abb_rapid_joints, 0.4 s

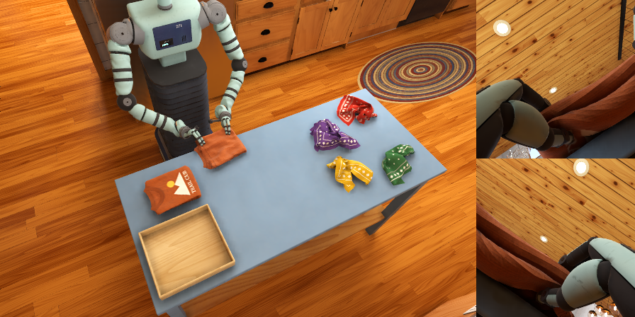R joints 42 25 -80 70 -61 -86 166, 548 -54 867, 94 27 -23, 23 0 97, 6, tips 13 26 106, 19 45 106, 4 44 106. L joints 26 23 -56 74 -90 -66 162, 538 82 866, 93 -27 -23, -24 0 -97, 3, tips 12 -28 106, 16 -45 106, 3 -43 107. Torso joints 282. Base. Camera 1446 -336 2098, -50 27 -82, 44 90 3
T_ROB_R: MoveAbsJ [42.1,24.6,-80.0,69.7,-60.8,-86.0,166.0], vmax, fine, tool0;
T_ROB_R: g_MoveTo 5.6;
T_ROB_R: Set_thumb [12.8,26.5,105.7];
T_ROB_R: Set_index [18.8,45.0,106.1];
T_ROB_R: Set_middle [3.6,44.2,105.9];
T_ROB_L: MoveAbsJ [26.3,23.4,-55.9,74.0,-90.1,-66.2,162.1], vmax, fine, tool0;
T_ROB_L: g_MoveTo 3.3;
T_ROB_L: Set_thumb [12.2,-28.0,105.8];
T_ROB_L: Set_index [16.1,-44.6,106.0];
T_ROB_L: Set_middle [3.2,-43.2,106.7];
Set_torso [281.7];
Set_base [0.0,0.0,0.0];

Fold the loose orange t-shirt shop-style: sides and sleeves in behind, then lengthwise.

T_ROB_R: MoveAbsJ [44.7,29.3,-80.7,79.5,-51.9,-80.9,157.1], vmax, fine, tool0;
T_ROB_R: g_MoveTo 0.0;
T_ROB_R: Set_thumb [13.7,44.3,99.8];
T_ROB_R: Set_index [17.3,36.0,102.9];
T_ROB_R: Set_middle [4.1,38.8,103.3];
T_ROB_L: MoveAbsJ [25.0,26.0,-53.3,83.2,-81.9,-56.9,149.8], vmax, fine, tool0;
T_ROB_L: g_MoveTo 0.0;
T_ROB_L: Set_thumb [13.9,-46.2,99.8];
T_ROB_L: Set_index [16.5,-32.7,101.6];
T_ROB_L: Set_middle [3.8,-36.3,103.1];
Set_base [0.1,0.0,0.0];
